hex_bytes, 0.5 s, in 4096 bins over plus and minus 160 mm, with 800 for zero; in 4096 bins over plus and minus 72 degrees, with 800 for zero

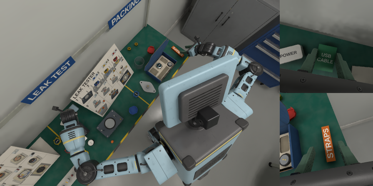R 407 919 600, -46 77 45, 70 0 72, 56. L -430 970 119, -37 88 29, 61 0 79, 43. Base. Camera 1003, 6 97 25, 100 -6 0

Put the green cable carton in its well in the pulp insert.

8008008008008008007E88F07FD62C800800800A05800800800
